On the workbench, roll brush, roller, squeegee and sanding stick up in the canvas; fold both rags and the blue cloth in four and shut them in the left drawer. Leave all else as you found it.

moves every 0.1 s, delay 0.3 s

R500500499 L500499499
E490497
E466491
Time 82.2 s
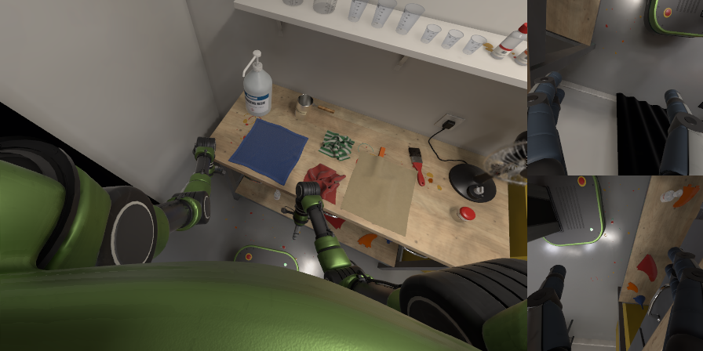C565 R541739301500600500519500598126t500425646i512574647m488574647e559656238 L437740353500600500481500402126t500575645i512426647m488426647e448650291 E511565

E433481
E402473
E381467
R501499499 E376465
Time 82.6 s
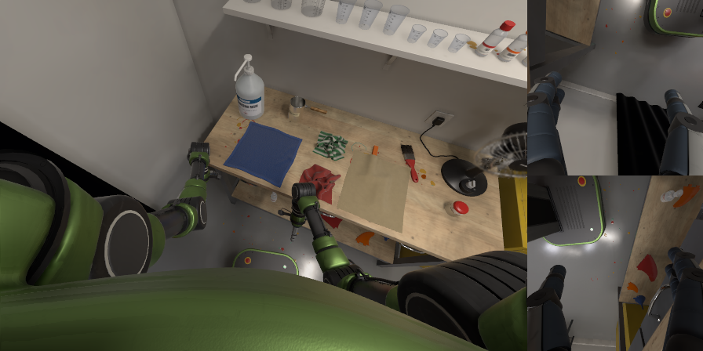C564 R536740304500600500512500599126t500425646i512574647m488574647e558657242 L428740347500600500488500401126t500575645i512426647m488426647e443650286 E507564

E387469
E415476
E450486
hold
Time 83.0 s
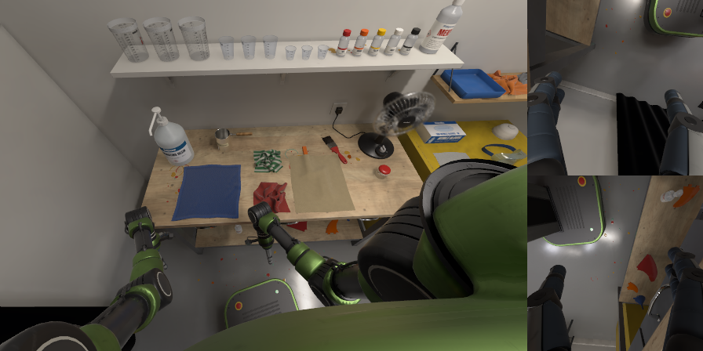C556 R499742310500600500463500593126t500425646i512574647m488574647e548659266 L383742297500600500537500407126t500575645i512426647m488426647e426652250 E478556

hold
hold
hold
hold
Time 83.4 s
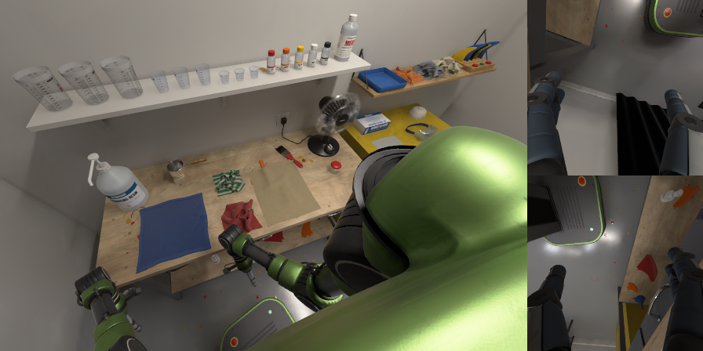C552 R482743306500600500443500582126t500425646i512574647m488574647e539660274 L372743267500600500557500418126t500575645i512426647m488426647e424654231 E465552

hold
R507495499502501503500t500506500i500494500m500494500 L507497498503501503500t500494500i500506500m500506500
R514489499505501507500t500512500i500488500m500488500 L514495496506502507500t500488500i500512500m500512500
R523480499509502511500t500511500i500489500m500489500 L522489494510505511500t500488500i500512500m500512500
R528472499511501514500t500508500 L526481494512507513500t500489500i500511500m500511500
R527465502513500515500t500508501i500494501m500494501 L525473498514510514500t500489500i500511500m500511500
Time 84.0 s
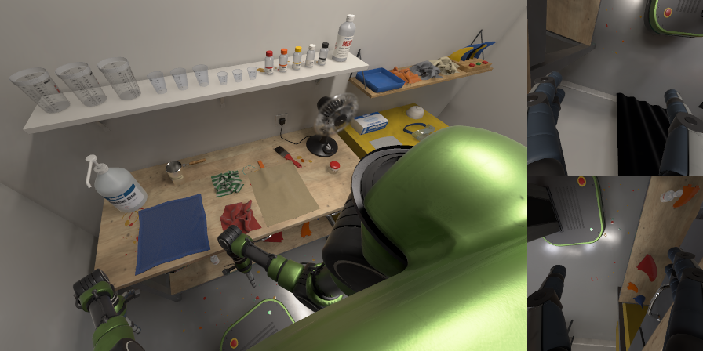C552 R481743306500600500443500582126t500425646i512573647m488573647e540660274 L372743266500600500558500418126t500575645i512426647m488426647e425654230 E465552

R522462507514498515500t500502500i500498500m500498500 L520467504514511513500t500489500i500511500m500511500
R513463516514497514500t500508501i500494501m500494501 L510464513513513513500t500489500i500511500m500511500
R505466525515495512500t500522500i500483501m500483501 L501463521512514512500t500489500i500511500m500511500
R499471533515493511500t500503500i500498500m500498500 L498465525511516510500t500489500i500511500m500511500
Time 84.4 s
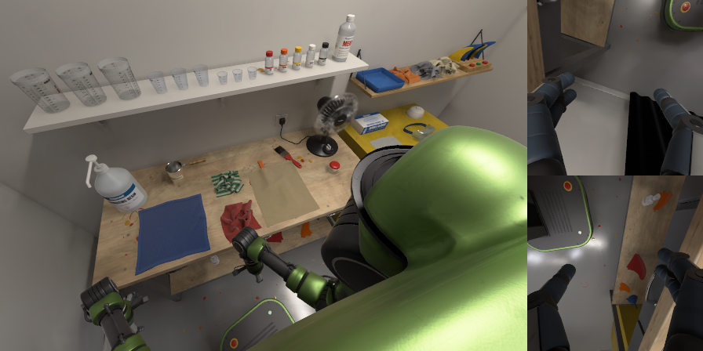C552 R489734306484598512445481582103t500440646i512560647m488560647e555658262 L379738265486598514549520415098t500558646i512443647m488443647e442659217 E465552

R496475537515491509500t500492498i500505498m500505498 L498467525509518509500t500497500i500502500m500502500
R496478537515489507500i500509498m500509498 L500470521507520508500t500486498i500511499m500511499
R498479534515487505500t500493499 L502473518505521508500t500498500i500502500m500502500
R501481530514485503500 L504476515504521507500t500484497i500513498m500513498
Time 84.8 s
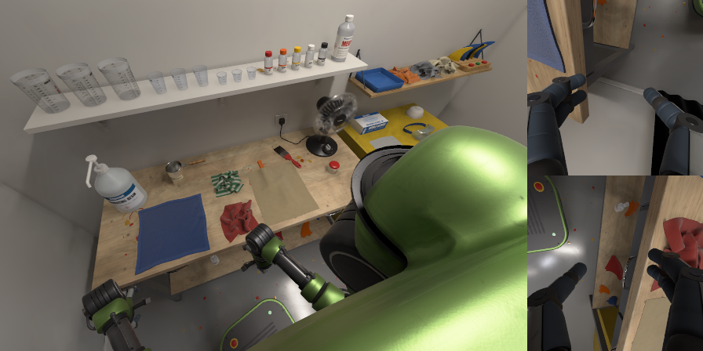C552 R492722315468591527446459573078t500454647i512549648m488549648e562655253 L381725272476592532531539413071t500544646i512457647m488457647e450660210 E465552

R503482527513484501500 L505477513502521507500t500502500i500499500m500499500
R505484525512484499500 L505479511501521507500i500498500m500498500
R505485523512484498500 L505481510500522507500t500507501
R507487521511483497500 L506484508499522506500
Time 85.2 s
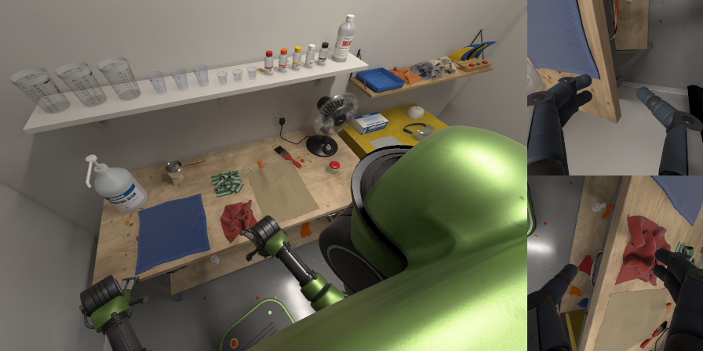C552 R490714327456582536440443556099t500441646i512558646m488558646e560655251 L381715279477587544505546412055t500535645i512464646m488464646e453660207 E465552

R508488519511483496500 L506485506498521506500
R509489518510483495500 L507486504497521506500
R510490517509483494500 L507487503496521506500
R512491516508484492500 L507489502495521506500
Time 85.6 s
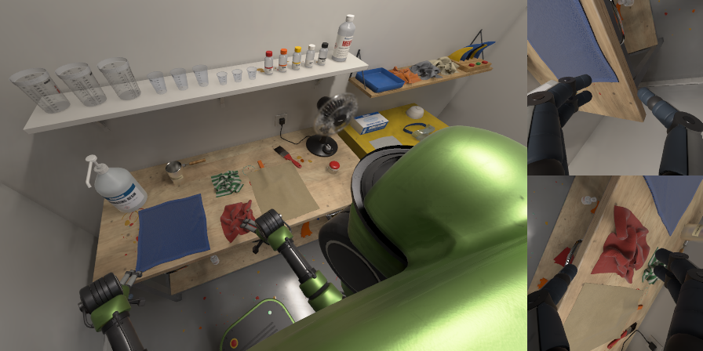C552 R492709336450578538429438534100t500441646i512558646m488558646e557656250 L383708283483585550478546414059t500538645i512462646m488462646e453660206 E465552

R513492515508484491500 L506490501494521506500
R514492515508484491500 L505491499494521506500
R515492514507484491500 L505491499493520506500
R517493513506484489500 L505492497493520507500
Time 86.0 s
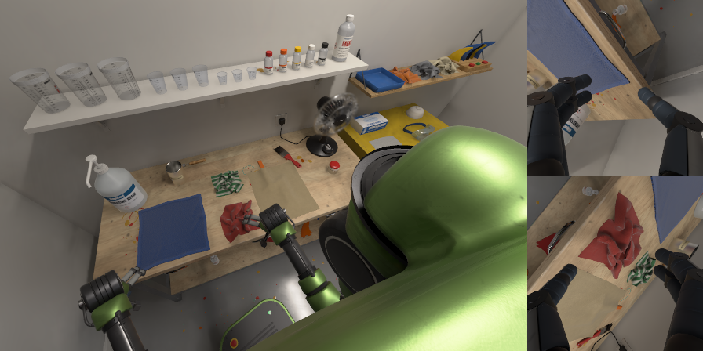C552 R494706342447577536421440514100t500441646i512558646m488558646e554656250 L385704285489586550456541420059t500539645i512462646m488462646e454660205 E465552

R518493513505484488500 L505493496492520506500
R519493513505485488500 L504494495491520506500
R520493513505485488500 L503495495491519506500
R521493513504485487500 L502495494490519506500
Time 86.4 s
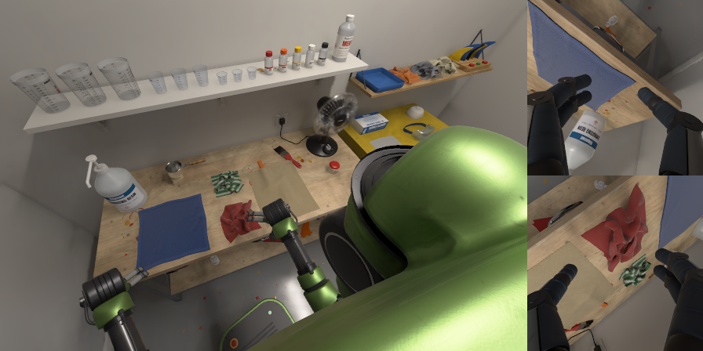C552 R500703348450580532414450490100t500441646i512558646m488558646e552657251 L387701285495590544432529433059t500539645i512462646m488462646e454660205 E465552

R522493512503486486500 L501496493490519506500
R523493512503486485500 L501496492489519506500
R524493512503486485500 L501496492489518506500
R526492512502487484500 L500496492488518506500
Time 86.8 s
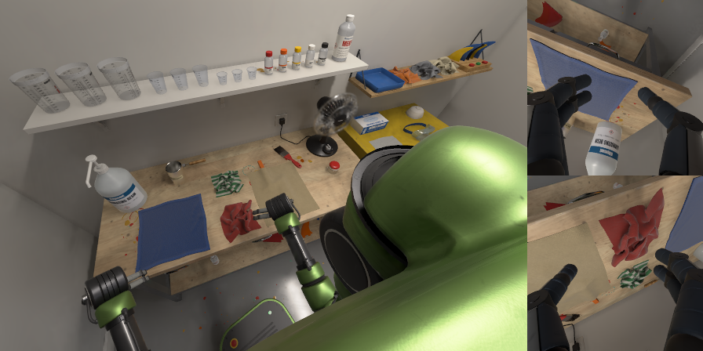C552 R507701352457586527411464471100t500441646i512558646m488558646e549657253 L388699283498594534416517449059t500539645i512462646m488462646e454660204 E465552

R527492511501488484500 L499496491488517506500
R525492510501489486500 L498496492489516505500
R522493509500491488500 L498497492491514505500
R518494507500493490500 L498498493493511504500
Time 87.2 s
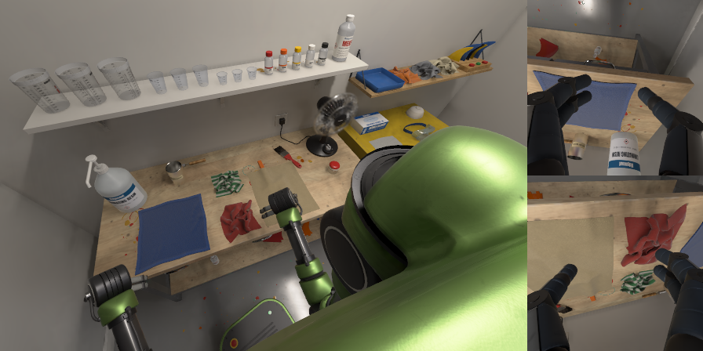C552 R516699357468592523413482454100t500441646i512558646m488558646e547658256 L388698280497598521405505468059t500539645i512462646m488462646e454660204 E465552

R514495504500495492500 L499499494494508503500
R509496502 L500499496
R504498500501498498500
hold
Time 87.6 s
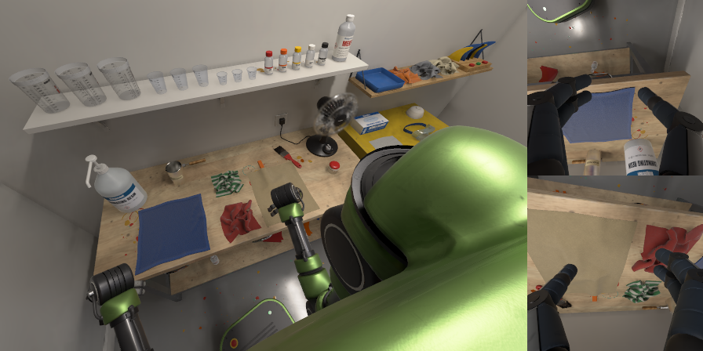C552 R524696360481596520417495444100t500441646i512558646m488558646e545659258 L387697277494599510401496485059t500539645i512462646m488462646e454660203 E465552

hold
R500499499
hold
hold
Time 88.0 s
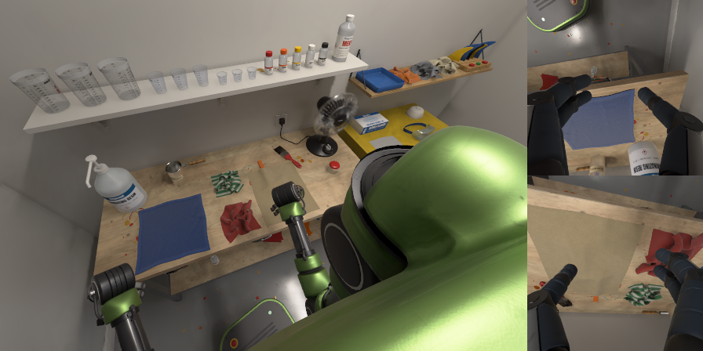C552 R526696361484597520419499442100t500441646i512558646m488558646e545659258 L387697277493600507401494489059t500539645i512462646m488462646e454660203 E465552

hold
R501499498 L501499498
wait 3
R500499499
hold
B501498499
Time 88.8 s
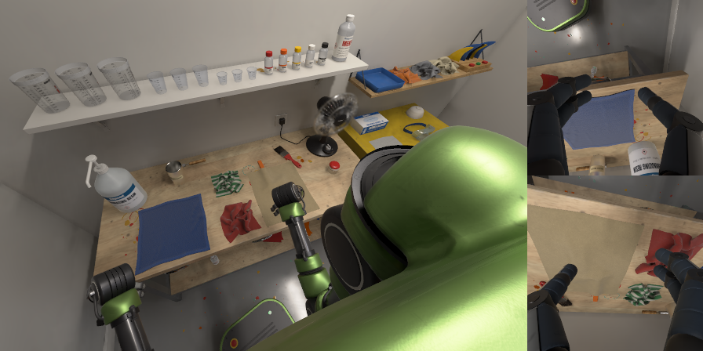C552 R526695361484597521419499441100t500441646i512558646m488558646e545659258 L387697276493600507401494489059t500539645i512462646m488462646e454660203 E465552

B502490496
B505480491
B507469485
B510460481
B511452478
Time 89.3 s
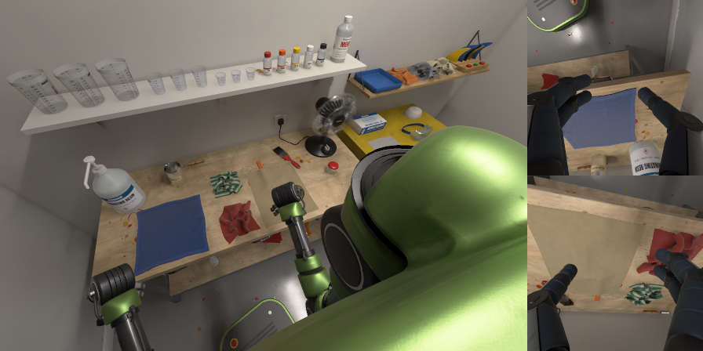C552 R527695362484597521419500442100t500441646i512558646m488558646e546659259 L388697277494600508401495489059t500539645i512462646m488462646e455660204 E465552

B513446475
B513442473
B514439471
B514438471
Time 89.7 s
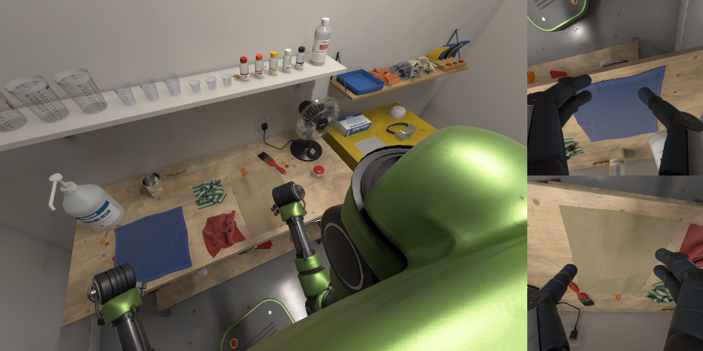C552 R527695361484597521419499442100t500441646i512558646m488558646e543659257 L388697277493600507401494489059t500539645i512462646m488462646e453660201 E465552

B514439471
B513442473
B512447475
B511453478
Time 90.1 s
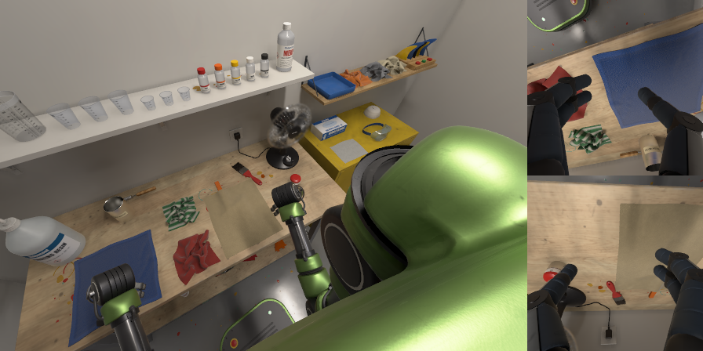C552 R526695361484597521419499441100t500441646i512558646m488558646e543659256 L387697276493600507401494489059t500539645i512462646m488462646e453660200 E465552

B509461481
B507470486
B505480490
B503491495
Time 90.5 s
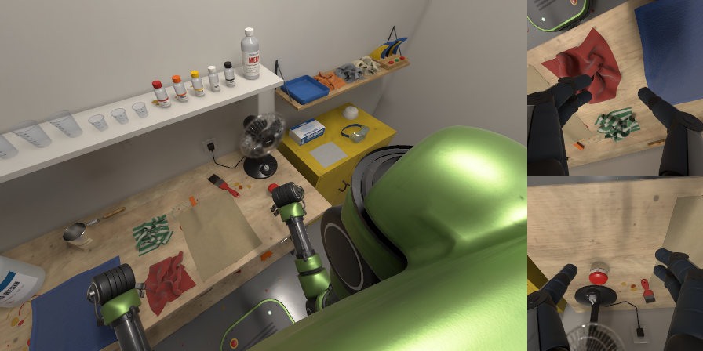C552 R525696360484597520419499441100t500441646i512558646m488558646e542659255 L387697276493600507401494489059t500539645i512462646m488462646e452660200 E465552

hold
hold
hold
hold
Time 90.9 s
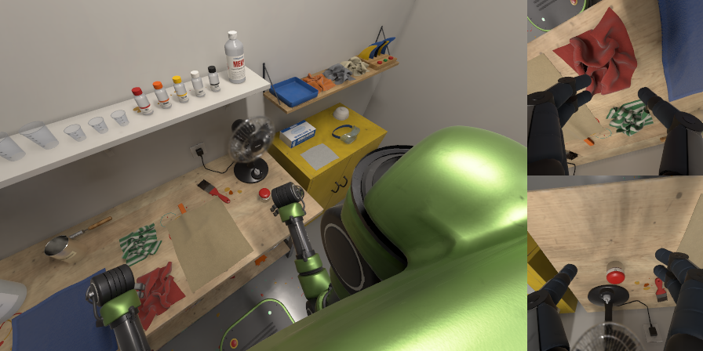C552 R525696360484597520419499441100t500441646i512558646m488558646e544659256 L386697275493600507401494489059t500539645i512462646m488462646e453660202 E465552

hold
hold
E512502
E538507
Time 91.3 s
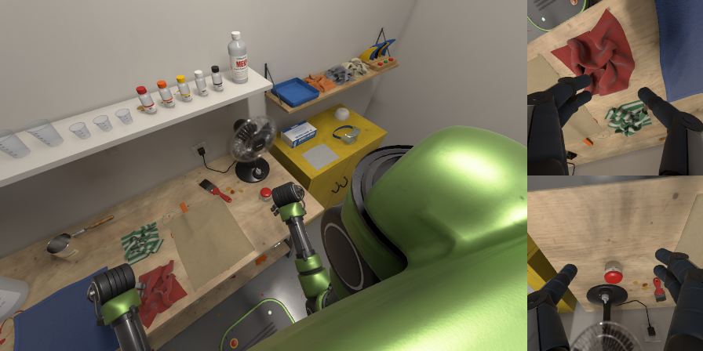C552 R526695361484597521419499442100t500441646i512558646m488558646e546659259 L388697277493600507401494489059t500539645i512462646m488462646e455660204 E465552

E571512
E598517
E608519
E598517
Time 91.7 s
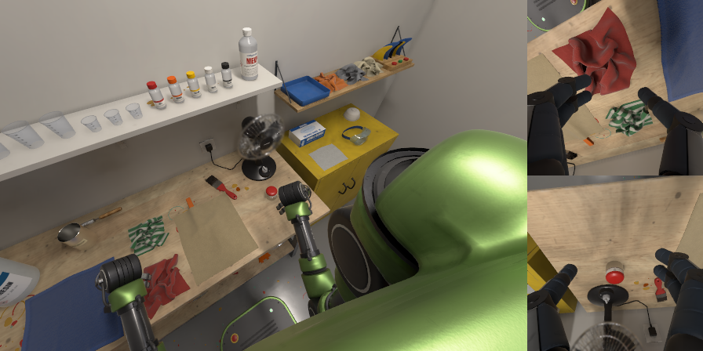C553 R537695359486597522414499449100t500441646i512558646m488558646e547658254 L391697286494600508400494497059t500539645i512462646m488462646e452659207 E470553

E570512
hold
hold
hold
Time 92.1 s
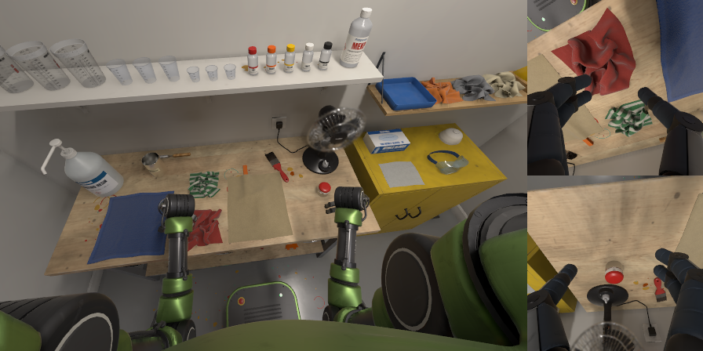C557 R587694333496597526401499490100t500441646i512558646m488558646e553657235 L425695329498600510408494540059t500539645i512462646m488462646e447658232 E495557

hold
hold
hold
L502499499t500499500i500501500m500501500
